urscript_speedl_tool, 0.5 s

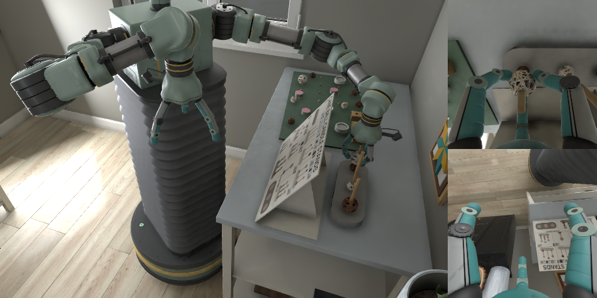R -95 486 658, 0 100 0, 82 0 58, 142, tips 0 -82 147, 71 41 147, -71 41 147. L 456 768 863, 0 100 0, 16 0 -99, 42, tips 0 29 146, 24 -14 146, -26 -15 146. Base. Camera 857, 0 65 76, 100 0 0

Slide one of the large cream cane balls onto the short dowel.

speedl(in_tool([0.000, 0.000, 0.000, 0.00, 0.00, 0.00]), a=5) # right
rq_move(0) # right
set_thumb([0.000, 0.000, 0.000]) # right
set_index([0.000, 0.000, 0.000]) # right
set_middle([0.000, 0.000, 0.000]) # right
speedl(in_tool([0.000, 0.000, 0.004, 0.00, 0.00, 0.00]), a=5) # left
rq_move(207) # left
set_thumb([0.000, 0.000, 0.000]) # left
set_index([0.000, 0.000, 0.000]) # left
set_middle([0.000, 0.000, 0.000]) # left
set_base([0.000, 0.000, 0.000])
